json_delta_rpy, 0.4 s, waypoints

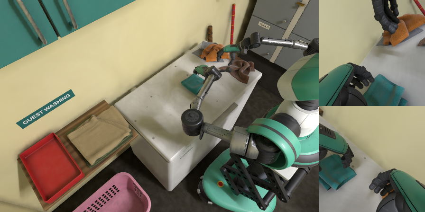R 521 -203 1001, 4 14 -99, 97 25 8, 55, tips 15 12 124, 21 82 125, 4 82 125, -13 82 121, -28 84 109. L 557 -57 939, 15 -4 -99, -87 46 -15, 61, tips 15 -9 124, 21 -85 126, 4 -85 125, -12 -86 122, -28 -88 109. Base. Camera 60 692 1906, 44 -35 -83, -66 -75 -4

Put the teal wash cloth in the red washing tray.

{"right": {"position": {"x": 0.0, "y": 0.0, "z": 0.2}, "thumb": {"thumb_x": 0.3, "thumb_y": 0.2, "thumb_z": 0.0}, "index": {"index_x": 0.0, "index_y": 0.2, "index_z": 0.0}, "middle": {"middle_x": 0.0, "middle_y": -0.2, "middle_z": 0.0}, "ring": {"ring_x": 0.0, "ring_y": 0.2, "ring_z": 0.0}, "little": {"little_x": 0.1, "little_y": -0.5, "little_z": 0.0}}, "left": {"position": {"x": -7.3, "y": 27.5, "z": -11.8}, "rotation": {"roll": -4.7, "pitch": 0.5, "yaw": 24.8}, "grip": 0.69, "thumb": {"thumb_x": 0.0, "thumb_y": 3.4, "thumb_z": 0.0}, "index": {"index_x": 0.0, "index_y": -2.6, "index_z": 0.0}, "middle": {"middle_x": 0.0, "middle_y": -3.0, "middle_z": 0.0}, "ring": {"ring_x": -0.1, "ring_y": -3.8, "ring_z": 0.0}, "little": {"little_x": 0.9, "little_y": -2.1, "little_z": 0.0}}, "base": {"forward": 0.1, "left": 0.0, "turn_left": 0.0}}
